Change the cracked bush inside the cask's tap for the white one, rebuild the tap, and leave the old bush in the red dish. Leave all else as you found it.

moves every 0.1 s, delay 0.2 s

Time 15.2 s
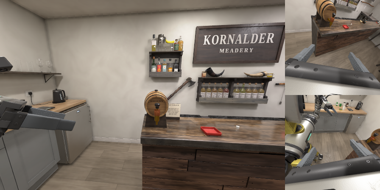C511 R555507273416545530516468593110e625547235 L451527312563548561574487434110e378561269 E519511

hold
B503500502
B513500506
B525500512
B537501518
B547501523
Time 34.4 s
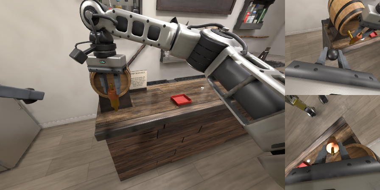C533 R472546330500600500400500508036e541508319 L432532305516566574597501478033e372528224 E483533

hold
hold
R500500499500504500500
R500500500500523500500
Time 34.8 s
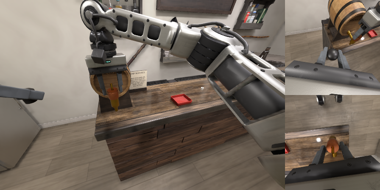C533 R472546330500600500408500460047e541509319 L432532305517566574597501478033e372528224 E483533

R500500500500543500500
R500499500500553500500
R500499500500555500500
R500500500500555500500e501490496
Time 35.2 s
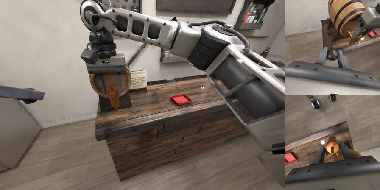C533 R472546330500600500400500493047e541508319 L432532305517566574597501478033e372528224 E483533

R500500500500554500500
R500500500500554500500
R500500500500554500500
R500500500500555500500
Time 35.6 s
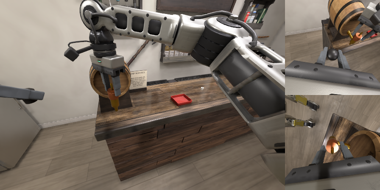C533 R472546330500600500427500569047e542504317 L432532305516566574597501478033e372528224 E483533

R500500499501555500500
R500500499501554500500e500488494
R500500500500554500500
R500500500500554500500
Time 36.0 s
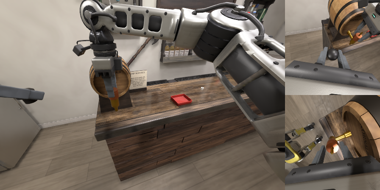C533 R472546330500600500512500599047e542499315 L432532305517566574597501478033e372528224 E483533

R500500500500555500500
R500500500500555500500
R500499501500554500500e499488492
R500500500500554500500
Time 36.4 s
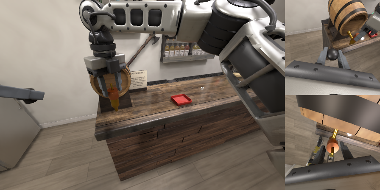C533 R472547330501600500575500566047e542496313 L432532305517566574597501478033e372528224 E483533

R500500500501554500500
R500500500500554500500
R500500499500555500500
R499500500500555500500
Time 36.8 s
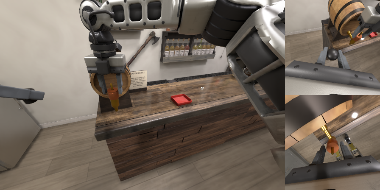C533 R472547330500600500598500480047e541491309 L432533305517566574597501478033e372529224 E483533

R500500500500550500500e496488489
R500499500500531500500
R500499499500511500500
R500500500
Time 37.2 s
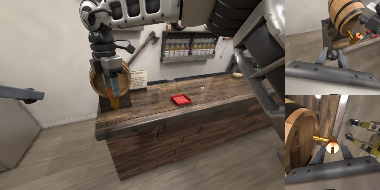C533 R472546330500600500557500418047e539486305 L432533305516566574597501478033e372529224 E483533

R500500500500500500460
R500500500500500500460
R500500500500500500460
R500500500500499500490
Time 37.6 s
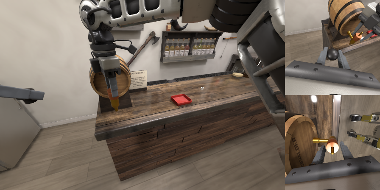C533 R472546330500600500553500415037e539486305 L432532305516566574597501478033e372528224 E483533

R500500500500496500490
R500500500500477500490
R500500500500456500500
R500500500500447500500
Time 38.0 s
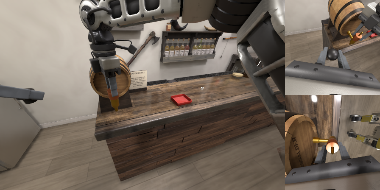C533 R472546330500600500559500419037e540487306 L432532305517566574597501478033e372528224 E483533

R500500500500446500500
R500500500500446500500
R500500501500446500500
R500500501500445500500
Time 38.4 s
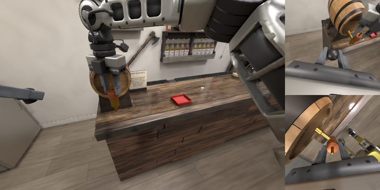C533 R472546330500600500599500485037e541492310 L432532305517566574597501478033e372528224 E483533

R500500501500445500500e501508505
R500500501500446500500
R500500501500446500500
R499500500500446500500
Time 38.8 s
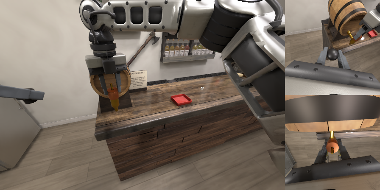C533 R472546330500600500577500563037e542496313 L432532305516566574597501478033e372528224 E483533

R499500500500445500500
R499500500500445500500
R499500500500446500500
R499500500500446500500e499506503
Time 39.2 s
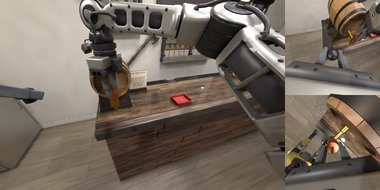C533 R472546330500600500506500600037e542501316 L432532305516566574597501478033e372528224 E483533

R499500500500445500500
R499500500500445500500
R500500500500445500500
R500500500500445500500
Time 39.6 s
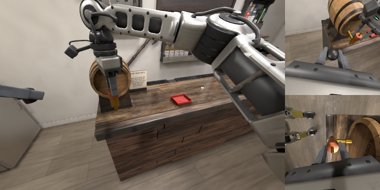C533 R472546330500600500439500579037e542503317 L432532305516566574597501478033e372528224 E483533

R500500500500446500500
R500500500500446500500
R500500500500449500510
R500500500500468500500
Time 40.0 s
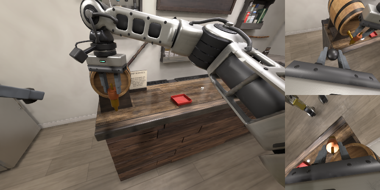C533 R472546330500600500400500498037e541508319 L432532305517566574597501478033e372528224 E483533

R500500500500489500500
hold
hold
hold
